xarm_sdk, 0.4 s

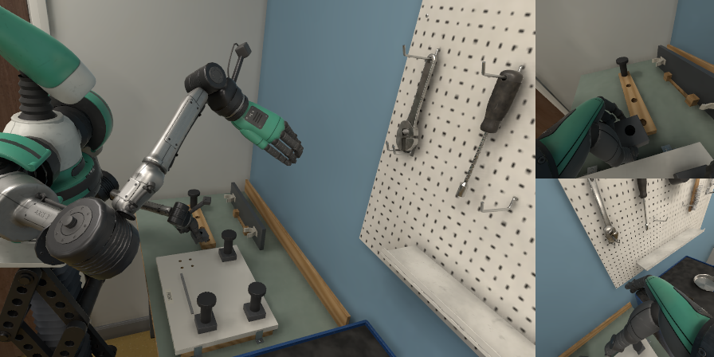R 535 -109 575, 34 66 -67, 82 -56 -13, 96, tips 15 -12 123, 21 106 124, 4 106 125, -13 107 122, -28 104 102. L 363 273 47, 43 15 -89, 35 -94 1, 32, tips 15 -14 125, 16 -77 125, 6 -45 63, -10 -42 56, -22 -42 51. Base. Camera 384 -870 852, 17 88 -44, 98 -13 11
right.set_servo_cartesian([535.3, -108.6, 575.0, -169.1, -46.8, 47.7])
right.set_gripper_position(850)
right.move_thumb(14.9, -12.0, 123.1)
right.move_index(21.1, 105.7, 124.2)
right.move_middle(3.9, 106.3, 125.3)
right.move_ring(-12.5, 106.7, 121.6)
right.move_little(-28.1, 104.4, 102.2)
left.set_servo_cartesian([363.2, 272.7, 47.0, 179.3, -27.2, 20.8])
left.set_gripper_position(285)
left.move_thumb(15.0, -13.6, 124.5)
left.move_index(15.6, -76.7, 125.2)
left.move_middle(6.2, -44.9, 62.7)
left.move_ring(-10.0, -42.5, 56.0)
left.move_little(-21.8, -41.6, 50.9)
base.move(0.0, 0.0, 0.0)

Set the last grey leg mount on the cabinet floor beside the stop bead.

right.set_servo_cartesian([535.1, -108.8, 575.3, -169.2, -46.9, 47.7])
left.set_servo_cartesian([293.3, 205.7, 59.8, 179.6, -27.5, 16.9])
left.set_gripper_position(154)
left.move_thumb(16.8, -35.3, 121.3)
left.move_index(17.6, -55.9, 121.0)
left.move_middle(6.2, -44.5, 62.6)
left.move_ring(-10.0, -43.3, 55.6)
left.move_little(-21.4, -41.4, 50.8)
base.move(0.0, 0.2, 0.0)
